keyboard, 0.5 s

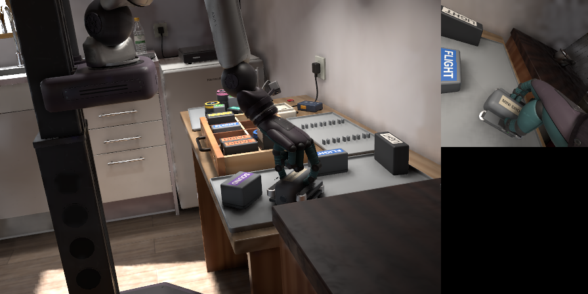R 125 376 902, 0 100 0, 82 0 -57, 42, tips 15 17 124, 24 75 125, 6 75 125, -10 40 63, -21 40 56. Base. Camera 1195, -3 31 95, 100 10 0

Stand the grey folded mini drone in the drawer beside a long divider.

> a9 r68 w27 q4 x15 thumb 0 1 0 index 0 -3 0 middle 1 -2 0 ring 0 0 -5 little 0 0 -3
